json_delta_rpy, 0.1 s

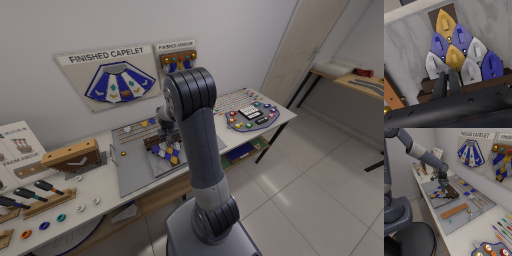R 475 1 72, -1 -1 -100, 2 100 -1, 8. Base. Camera 12 115 675, 61 -33 -72, -48 -88 0

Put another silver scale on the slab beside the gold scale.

{"arm": {"grip": 0.19}}
